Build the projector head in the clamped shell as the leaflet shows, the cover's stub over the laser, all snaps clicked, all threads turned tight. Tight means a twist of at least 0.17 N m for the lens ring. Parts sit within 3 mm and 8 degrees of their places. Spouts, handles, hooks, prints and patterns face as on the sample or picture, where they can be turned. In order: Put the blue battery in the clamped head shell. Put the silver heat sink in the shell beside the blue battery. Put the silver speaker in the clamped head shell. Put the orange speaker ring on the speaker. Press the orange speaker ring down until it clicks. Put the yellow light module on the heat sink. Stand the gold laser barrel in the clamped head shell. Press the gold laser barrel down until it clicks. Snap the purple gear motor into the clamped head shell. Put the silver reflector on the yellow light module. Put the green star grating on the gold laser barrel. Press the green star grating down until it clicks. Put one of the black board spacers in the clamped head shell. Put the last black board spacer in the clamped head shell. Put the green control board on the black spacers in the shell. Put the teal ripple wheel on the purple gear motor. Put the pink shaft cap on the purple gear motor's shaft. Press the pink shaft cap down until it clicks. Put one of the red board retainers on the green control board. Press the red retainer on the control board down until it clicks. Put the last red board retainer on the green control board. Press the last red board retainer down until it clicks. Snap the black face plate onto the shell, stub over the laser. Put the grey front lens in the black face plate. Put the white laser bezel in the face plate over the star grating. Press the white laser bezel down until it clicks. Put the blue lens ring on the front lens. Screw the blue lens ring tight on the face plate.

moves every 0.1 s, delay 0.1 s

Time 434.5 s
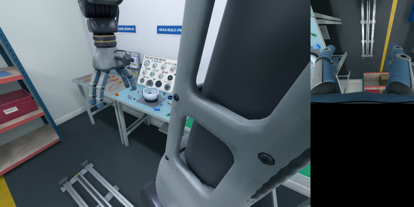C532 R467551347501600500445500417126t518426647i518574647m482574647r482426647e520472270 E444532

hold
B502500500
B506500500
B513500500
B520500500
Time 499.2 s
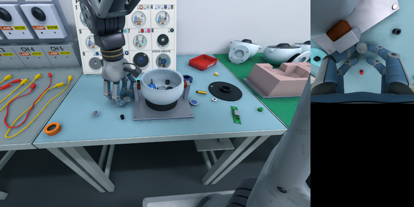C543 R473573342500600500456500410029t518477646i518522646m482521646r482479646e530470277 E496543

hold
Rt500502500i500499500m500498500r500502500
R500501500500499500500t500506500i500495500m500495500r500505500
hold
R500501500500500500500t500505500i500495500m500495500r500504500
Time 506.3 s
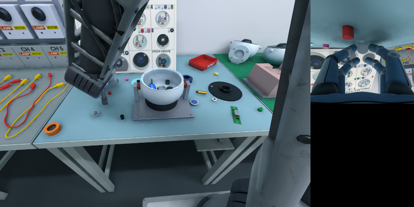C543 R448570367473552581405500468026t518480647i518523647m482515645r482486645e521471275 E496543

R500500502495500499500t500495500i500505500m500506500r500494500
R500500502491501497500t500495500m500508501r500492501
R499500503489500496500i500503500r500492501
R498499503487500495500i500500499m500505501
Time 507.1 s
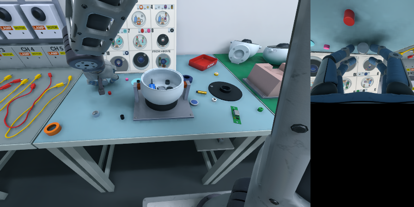C543 R448570369479575563405500468035t518474647i518526647m482525646r482475647e522472278 E496543

R498501503482500495500
R498501503482499495500
R498502505479499493500
R497503506472500491500
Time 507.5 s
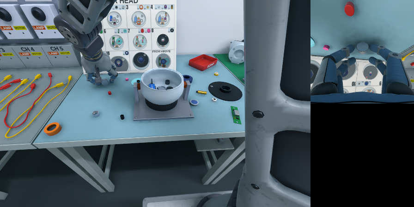C543 R447571370487590541405500468035t518474647i518525647m482525647r482474647e517476286 E496543

R497503505471500491500
R497503504475499492500
R498503503483499494500
R500502502492500497500
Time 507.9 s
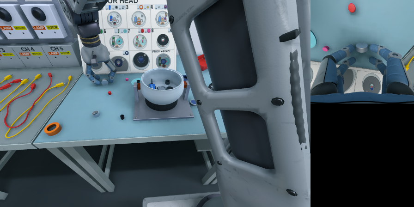C543 R446572371498600507405500468035t518474647i518525647m482525647r482474647e510484299 E496543

hold
hold
hold
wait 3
R500501500t500504500i500496500m500497500r500503500
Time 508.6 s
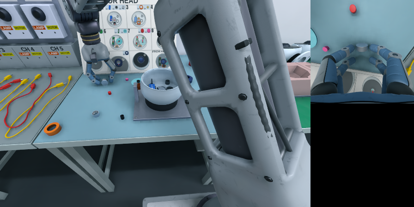C543 R446572372500600500405500468035t518474647i518525647m482525647r482474647e508487302 E496543

R500501500500501500500t500506500i500495500m500495500r500505500
R500501500500500500500i500495500
Rt500504500i500495500m500495500r500505500
Rt500503499i500497499m500498499r500502499
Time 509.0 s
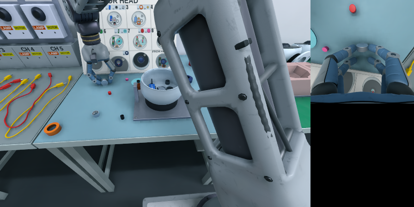C543 R446573372500600500405500468026t518479647i518521647m482521647r482479647e508487302 E496543

Rt500504499i500496499m500497499r500503499
Rt500505498i500494498m500496499r500504499
hold
hold
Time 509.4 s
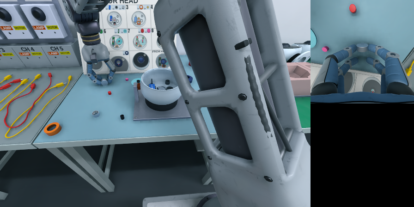C543 R446573372500600500405500468024t518481647i518521647m482517646r482482646e507487302 E496543

R501499499504500502500t500504499
R501497498510500504500
R501495497519500506500
R502494496526501508500
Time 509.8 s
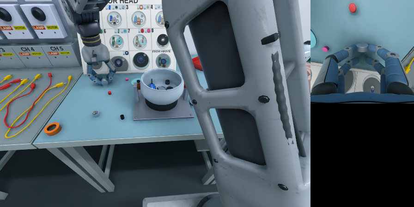C543 R447572372495599515405500468024t518481647i518520647m482515645r482484645e512481295 E496543

R503494495529501509500
R502496494528500509500
R501497494525499508500
R501498495520500507500
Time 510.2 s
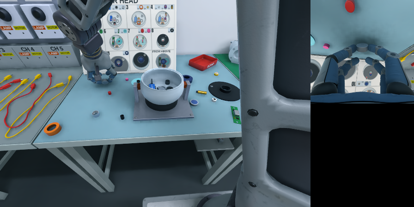C543 R447570371484586549405501468024t518481647i518520647m482515645r482484645e519474283 E496543

R501500496516500506500
R501500497515500505500
R501500497514500504500
R501500498514500504500
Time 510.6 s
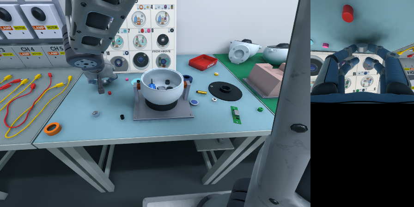C543 R447569369477568570405500468024t518481647i518520647m482515645r482484645e523471276 E496543

R501500498515500505500
R500501497514500505500
R499503498509500504500
R499504499
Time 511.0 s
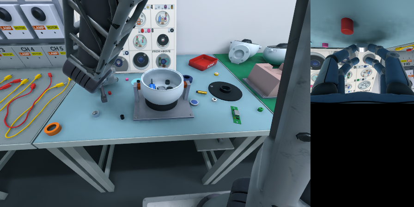C543 R447569368473553580405500468024t518481647i518520647m482515645r482484645e521472276 E496543

R500503499
hold
hold
R500500500
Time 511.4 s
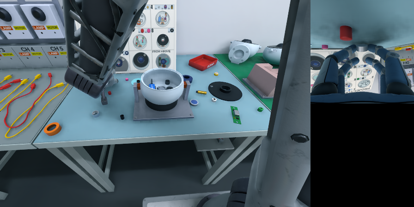C543 R448570368472552581405500468023t518480647i518520646m482515645r482484645e521472276 E496543

hold
hold
hold
hold
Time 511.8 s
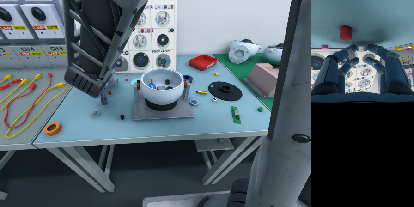C543 R448570368473552581405500468024t518480647i518520646m482515645r482484645e521472275 E496543

R500500500
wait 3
R500501501t500503499i500496499
R499502501t500501500i500499500
R499502501t500499500i500501500
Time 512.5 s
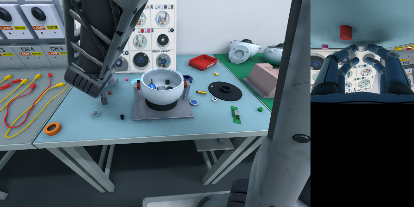C543 R448570368473552581405500468024t518480647i518520646m482515645r482484645e521472275 E496543

Rm500501500r500499500
Rt500499500i500501500m500502500r500498500
R500499501t500499500i500502500
R500496501t500496500i500504500m500505500r500495500
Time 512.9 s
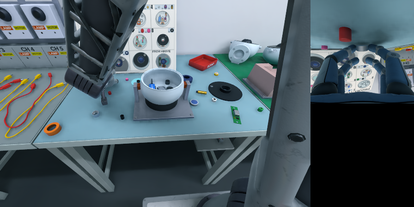C543 R447570368473552581405500468027t518479647i518522647m482516645r482483645e520472276 E496543

R500493501t500493500i500507500m500509501r500491501
R500492501498501499500t500491500i500510500m500513501r500488501
R500492502495502498500t500490500i500511500m500514501r500486501
R500491503492503497500t500492500m500511501
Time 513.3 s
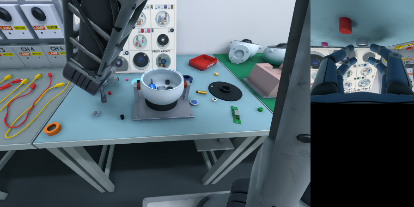C543 R447568368473553580405500468039t518472647i518528647m482524646r482476646e522471275 E496543

R499491503489504496500m500507500r500493500
R499491502487505497500
R499493501488504497500
R499496501492502498500
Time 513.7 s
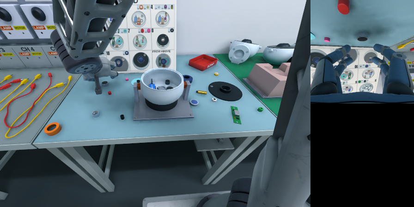C543 R447564369481566573403500474054t518465647i518535647m482535647r482465647e523471275 E496543

R499499500
hold
R500500500
hold
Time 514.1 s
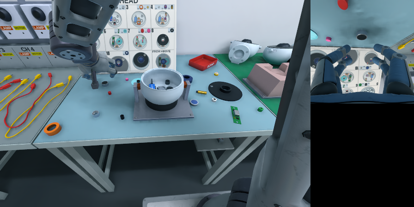C543 R447563369483571568403500476055t518465647i518535647m482535646r482465646e523471275 E496543

hold
R500500501499504500500
R500499501497509500500
R500499501495516499500
R500499501493522499500
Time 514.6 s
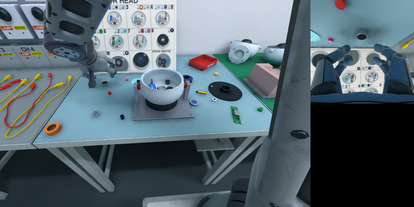C543 R448563370493574567401500489055t518464647i518535647m482535646r482465646e520472277 E496543

R500500501491529500500
R502499502489534502500
R502499501489535503500
R502499501489535504500
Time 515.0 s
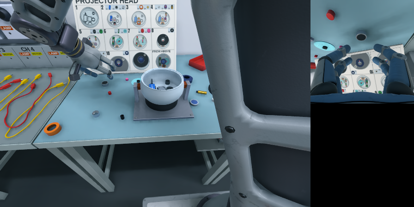C543 R449563370517582555405500530055t518464647i518535647m482535646r482465646e512476282 E496543

R503500501490536506500
R504500501491536507500
R503499500492534507500
R503500500494531507500
